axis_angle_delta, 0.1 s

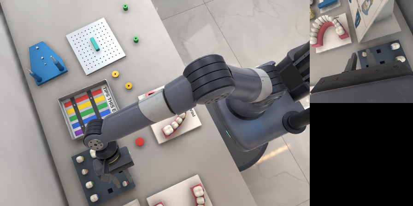R 604 89 949, 0 61 -80, 100 -1 0, 30. Base. Camera 512 128 1868, -11 -25 -96, -91 41 0

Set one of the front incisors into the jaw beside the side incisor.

position: 0.4 0.2 -0.6; rotation: -0.81 -0.28 0.52 0.3
base: 0.0 0.0 0.0
